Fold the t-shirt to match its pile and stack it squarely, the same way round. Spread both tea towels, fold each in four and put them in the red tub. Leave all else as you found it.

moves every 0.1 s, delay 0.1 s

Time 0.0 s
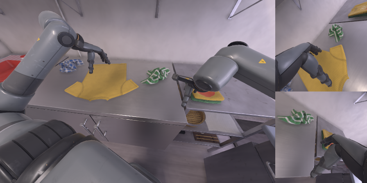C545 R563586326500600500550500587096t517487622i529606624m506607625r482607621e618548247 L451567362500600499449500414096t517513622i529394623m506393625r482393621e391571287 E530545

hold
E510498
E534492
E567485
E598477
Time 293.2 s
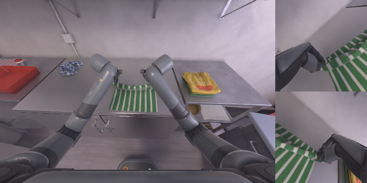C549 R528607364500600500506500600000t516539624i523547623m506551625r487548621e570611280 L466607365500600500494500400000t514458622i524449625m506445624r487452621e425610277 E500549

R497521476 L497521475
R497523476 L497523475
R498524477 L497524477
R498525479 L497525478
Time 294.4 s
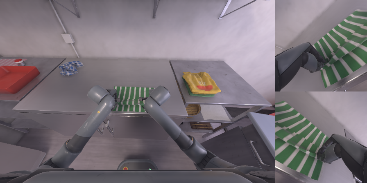C549 R526632342500600500505500600000t516539624i523547623m506551625r487548621e576622255 L463631343500600500495500400000t514458622i524449625m506445624r487452621e419620247 E500549

hold
hold
R500493503 L501493503
R501485506 L501485507
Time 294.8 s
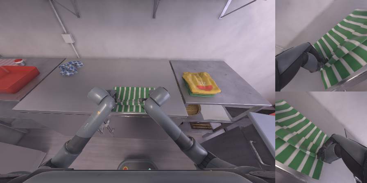C549 R526632342500600500505500600000t516539624i523547623m506551625r487548621e576622254 L463632343500600500495500400000t514458622i524449625m506445624r487452621e419620247 E500549

R502479510e498495517 L502479511
R502477513e498494521 L502477514
R502475517 L502475517
R502475519 L502475520
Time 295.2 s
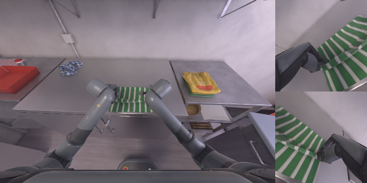C549 R527623347500600500505500600000t516539624i523547623m506551625r487548621e575620261 L464623348500600500495500400000t514458622i524449625m506445624r487452621e421619255 E500549

R502475522 L501475523
R502477523 L502476524
R502480524 L502479525
R502482524501501500500 L502482525
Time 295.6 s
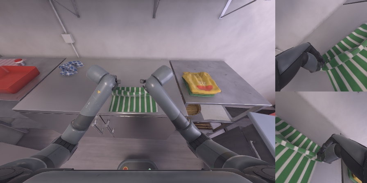C549 R527612356500600499505501600000t516539624i523547623m506551625r487548621e572616272 L465612358500600500494500400000t514458622i524449625m506445624r487452621e424615268 E500549

R501485522 L502485522
R501489517 L501488518
R501493510 L500493510
hold
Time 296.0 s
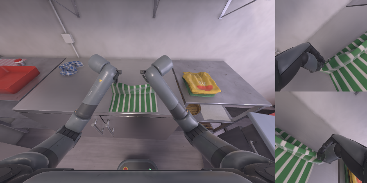C549 R528607364500600500506500600000t516539624i523547623m506551625r487548621e570611281 L466607366500600500494500400000t514458622i524449625m506445624r487452621e426610278 E500549

hold
hold
hold
hold
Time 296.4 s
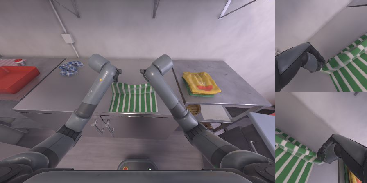C549 R528606365500600500506500600000t516539624i523547623m506551625r487548621e569611282 L465606367500600500494500400000t514458622i524449625m506445624r487452621e426610279 E500549

hold
hold
R500490507 L501490507
R501481515 L501480515
R501477521 L501475521
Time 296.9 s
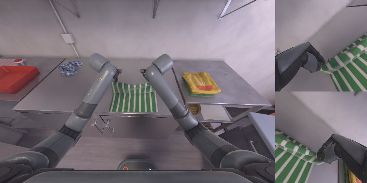C549 R528605367500600500506500600000t516539624i523547623m506551625r487548621e569610283 L466605368500600500494500400000t514458622i524449625m506445624r487452621e427609280 E500549

R502478524 L501475525
R502481526 L501478527
R501486527 L502484528
R501491527 L501489528501499500500
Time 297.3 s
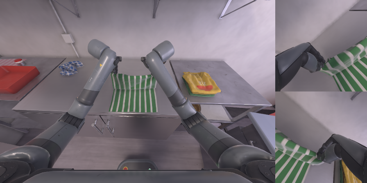C549 R529595377500600500506500600000t516539624i523547623m506551625r487548621e566602292 L466594378500600500494500400000t514458622i524449625m506445624r487452621e430600291 E500549

R501494526 L501493526
R501497522 L501496522
R501498517 L501497518
R501499509 L500498510
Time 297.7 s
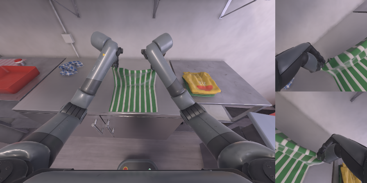C549 R529593388500600500506500600000t516539624i523547623m506551625r487548621e564594298 L467591389500600500495500400000t514458622i524449625m506445624r487452621e433593297 E500549

R500499502
hold
hold
hold
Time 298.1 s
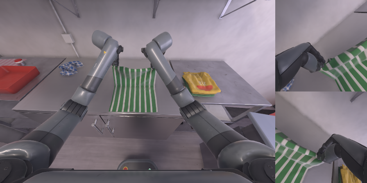C549 R529592390500600500506500600000t516539624i523547623m506551625r487548621e564593299 L467591392500600500495500400000t514458622i524449625m506445624r487452621e433591299 E500549

hold
hold
hold
hold
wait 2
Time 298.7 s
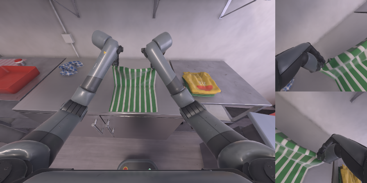C549 R529592390500600500506500600000t516539624i523547623m506551625r487548621e564593299 L467591392500600500495500400000t514458622i524449625m506445624r487452621e433591299 E500549

R500504497 L500504497
R500508493 L500508493
R500511490 L500511490
R499511488 L500512487
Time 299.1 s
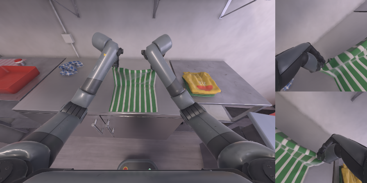C549 R529594389500600500506500600000t516539624i523547623m506551625r487548621e564595298 L467592391500600501495501400000t514458622i524449625m506445624r487452621e433593297 E500549

R499512486 L500513485e492512488
R499514484 L499514483
R499515481 L499515480
R499516479e508515484 L499516477
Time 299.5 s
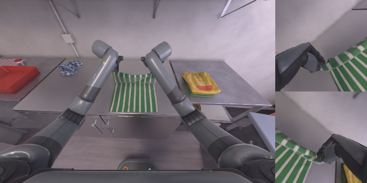C549 R529601382500600500506500600000t516539624i523547623m506551625r487548621e566601293 L466599384500600501495501400000t514458622i524449625m506445624r487452621e430599292 E500549

R500517477 L499517476
R500519477 L499519475
R499520477 L499520475
R498521476 L499522475499501500500
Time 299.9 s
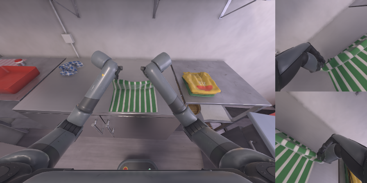C549 R528609372500600501506499600000t516539624i523547623m506551625r487548621e569608285 L466607373500600501495501400000t514458622i524449625m506445624r487452621e427606283 E500549

R498522476 L499522476
R499521476 L499522476
R499521477 L499522476
R499521478 L499522476
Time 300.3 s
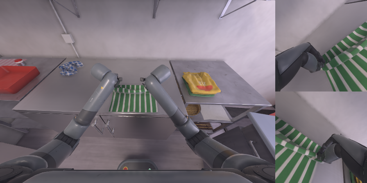C549 R528618362500600501506499600000t516539624i523547623m506551625r487548621e571615275 L465617362500600500494500400000t514458622i524449625m506445624r487452621e425613272 E500549

R498519478499499500500 L499520477
R499517479 L499519478
R499516481 L499517480
R499514483 L499515481
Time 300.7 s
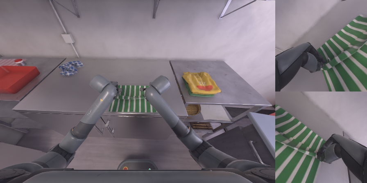C549 R527626352500600500505500600000t516539624i523547623m506551625r487548621e574619265 L465625353500600500495500400000t514458622i524449625m506445624r487452621e422618260 E500549

R499511484 L500513483
R500509486 L500511485
R500508488 L500508487
R500506490 L500507489
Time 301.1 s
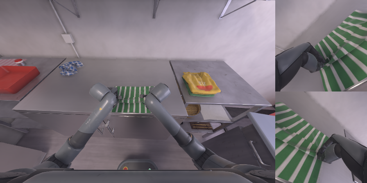C549 R527631346500600500505500600000t516539624i523547623m506551625r487548621e575622257 L465631346500600500495500400000t514458622i524449625m506445624r487452621e421620251 E500549

R500503494 L500504494
hold
hold
hold
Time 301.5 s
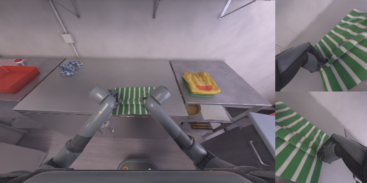C549 R527632344500600500505500600000t516539624i523547623m506551625r487548621e576622255 L465632343500600500495500400000t514458622i524449625m506445624r487452621e420621248 E500549

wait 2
Rt505535482 Lt507470485
R500500500500499500500t503522490i500494497m500497497r499508501 L499500500500499500500t505482492i499511495m500500499r499491501
Rt501494499i502520503m500519501r498527502 Lt503511501i501486501m500482501r498473503
R500499500500499500500t501471501i503537502m500532501r497537501 L500500500500499500500t502535502i503470501m500471501r497463501
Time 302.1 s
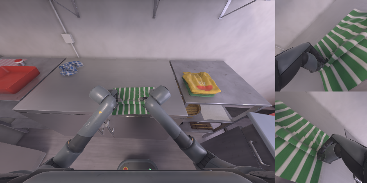C549 R527632344500600500505500600000t516539624i523547623m506551625r487548621e576622255 L465632343500600500495500400000t514458622i524449625m506445624r487452621e420621248 E500549

R500499500500499500500t501465502i504537501m500534500r498527499 L501499500500498500500t503540502i503468500r498473499
R500499501500499500500t500470500i502521499m500521498 Lt501530500i502479499m500483500r499487498
R500499501500498500500t500486498i501511498m500509498r499508498 L500498501500499501500t500512499i501487498m500491499r499492498
R500498501t500495499 L500498501500499500500t500503500i501494499m500495500
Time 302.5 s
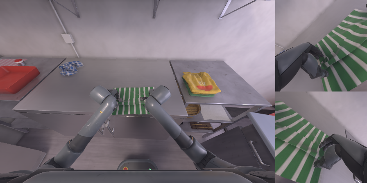C549 R527632344500600500503500600059t517510625i527584626m506586625r484583622e576622255 L465632343500600500497500400059t517493624i527418626m506416625r484417622e421621248 E500549

R500497501498499500500 L500497501498499500500
R500496501496500500500i500501500 L500496501496499500500t500499500
R500494503495500500500 L500494502494500500500
R501493505494500500500 L500493502494500500500
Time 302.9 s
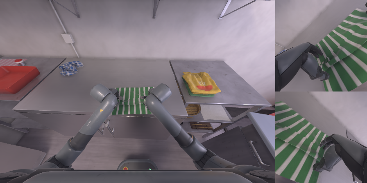C549 R527631344500600497502503600068t517505624i527589624m506588624r484589621e576622257 L465631344500600497499497400068t517496624i527412625m506411625r484411621e422621251 E500549

R501491506494500500500 L500492503494500500500
R501491506494500500500e496495518 L499491503494500500500
R500492506494500500500e496494518 L500491503494500500500
R501493507493500500500 L500493503493500500500
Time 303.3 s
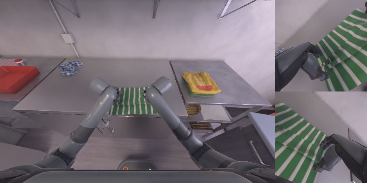C549 R527627346500599488501512599068t517505624i527589625m506588624r484589621e573620264 L464627345500599488498488401067t517495624i527412625m506411625r484411621e424619258 E500549

R500496506493500500500 L500496503493500500500
R500498506494500500500 L500498503493499500500
R500499506493500500500 L500500504493499501500
R500500506493500500500 L500500504493500500500
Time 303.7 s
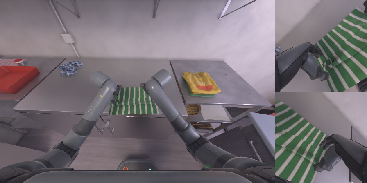C549 R527625349500598478501522598068t517505624i527589625m506588624r484589621e570617270 L465625345500597478499478403067t517495624i527412625m506411625r484411621e426618264 E500549

R500501507493500500500 L499500504493500500500
R501501506493500500500 L500501505493500500500
R500501506493500501500e498493512 L500502505493500500500
R500501506493500501500e501492513 L500501505494500500500
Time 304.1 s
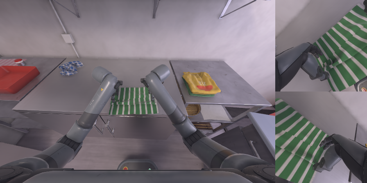C549 R527625351500594467501533594068t517505624i527589625m506588624r484589621e568615276 L464625347500594467499467406067t517495624i527412625m506411625r484411621e428616270 E500549

R501501504e502494508 L500501503496500500500
hold
hold
hold
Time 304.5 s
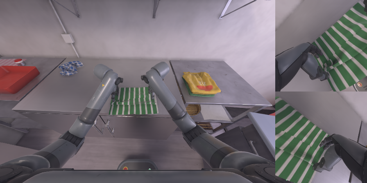C549 R527626352499592461501539592068t517505624i527589625m506588624r484589621e568613279 L464626348500592461499461408067t517495624i527412625m506411625r484411621e429614273 E500549

R500500500
R500501500
R500505499 L502504498
R500508497 L504508494
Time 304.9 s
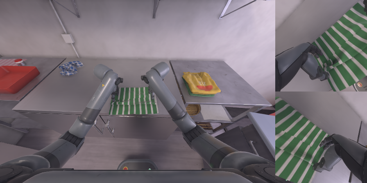C549 R527626352499592461501539592068t517505624i527589625m506588624r484589621e568613279 L464626348500592461499461408067t517495624i527412625m506411625r484411621e429614273 E500549

R500508494 L504509491
R500506492 L502506489
R499504489 L501504486
R499503486 L501503484
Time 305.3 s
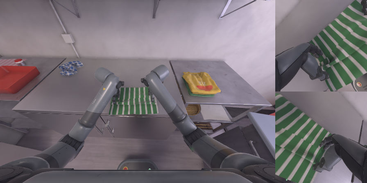C549 R527629350499592461501539592068t517505624i527589625m506588624r484589621e569614276 L466629345500592461499461408067t517495624i527412625m506411625r484411621e429616269 E500549

R500501485 L500501484
R500500483 L500500484
R500500482 L500500484
R500500481 L500500483
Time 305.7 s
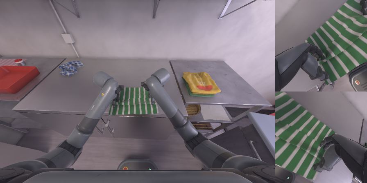C549 R527630344499592462501538592068t517505624i527589625m506588624r484589621e570617272 L466630338500592461499461408067t517495624i527412625m506411625r484411621e428619264 E500549

R500499480 L500500483
R500499480 L500500483e494502489
R500500480 L500500484
R499500479 L500500484
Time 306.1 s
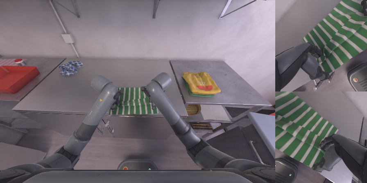C549 R527630335499592462501538592068t517505624i527589625m506588624r484589621e571620266 L466630331500592462499462408067t517495624i527412625m506411625r484411621e427620258 E500549

R500500479e510502489 L500499483
R500500479e519499493 L500500483
R500500480e521497494 L501500483
R501500480e519496494 L501500483
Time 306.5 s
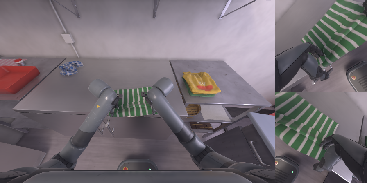C549 R527630326499592462501538592068t517505624i527589625m506588624r484589621e576621260 L466630323500592462499462408067t517495624i527412625m506411625r484411621e425621253 E500549

R500499481e517496494 L500500483e494500488
R500499482e515496494 L499499484e490498490
R500498482e515495496 L499498484e487496491
R500498483e516494498 L500497483e485495492
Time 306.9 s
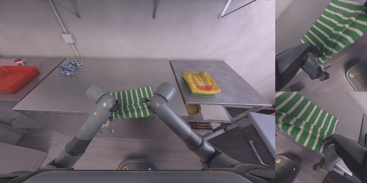C549 R527629318499592462501538592068t517505624i527589625m506588624r484589621e583619257 L466630316500592462499462408067t517495624i527412625m506411625r484411621e423622247 E500549

R500497484e516493500 L501497483e484494493
R500496484e515493500 L500496485e485494494
R500497490e509495501 L499497491e491496497
L500499497
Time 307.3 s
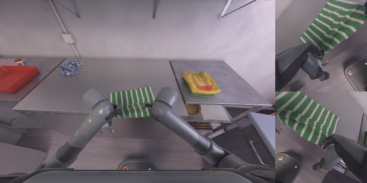C549 R527628310499592462501538592068t517505624i527589625m506588624r484589621e591616257 L466628309500592462499462408067t517495624i527412625m506411625r484411621e416619244 E500549

hold
hold
hold
hold
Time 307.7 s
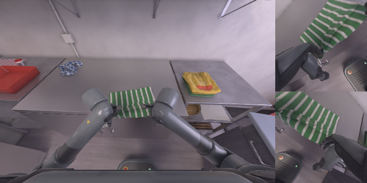C549 R527628309499592461501539592068t517505624i527589625m506588624r484589621e591616256 L466628308500592461499461408067t517495624i527412625m506411625r484411621e415619244 E500549

hold
hold
hold
R500496506502500500500 L499497506502500500500
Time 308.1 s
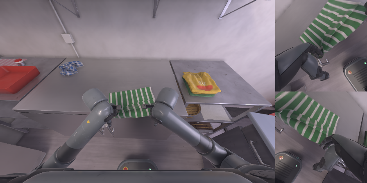C549 R527628310499592461501539592068t517505624i527589625m506588624r484589621e591616257 L466628308500592461499461408067t517495624i527412625m506411625r484411621e415619244 E500549

R500492512504500500500 L498494513504500500500
R499490516505500500500 L498492519505500500500
R499490519505500499500 L498491522506500500500
R499490522506500499500 L499491523506500500500
